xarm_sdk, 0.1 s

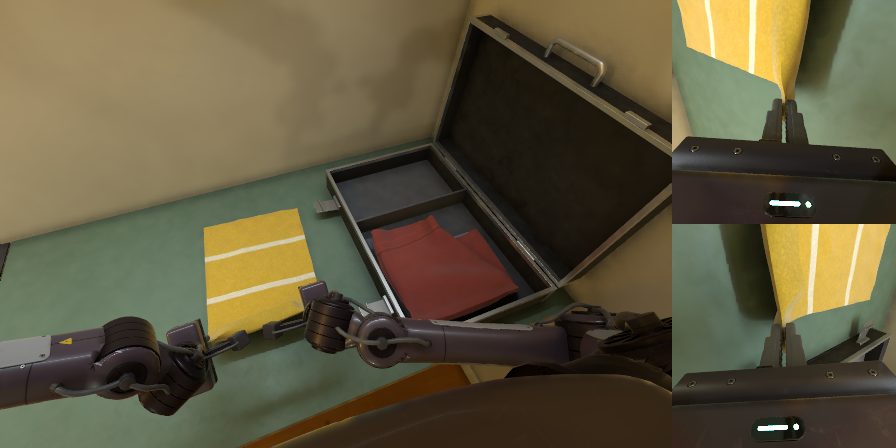R 410 -80 110, 53 1 -85, 85 1 53, 4. L 410 144 108, 53 0 -85, -85 -2 -53, 4. Base. Head -20 52. Camera 125 -26 760, 58 -21 -79, -34 -94 0
right.set_servo_cartesian([409.7, -79.6, 109.7, 147.7, -0.1, 90.5])
right.set_gripper_position(32)
left.set_servo_cartesian([410.2, 143.8, 107.6, -147.8, -0.4, -89.0])
left.set_gripper_position(31)
base.move(0.0, 0.0, 0.0)
head.move(-20.1, 52.0)

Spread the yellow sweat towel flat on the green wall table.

right.set_servo_cartesian([386.6, -79.3, 87.2, 148.5, 0.0, 90.5])
right.set_gripper_position(0)
left.set_servo_cartesian([386.8, 144.3, 85.1, -148.4, -0.3, -89.0])
left.set_gripper_position(0)
base.move(0.1, -0.2, 0.0)
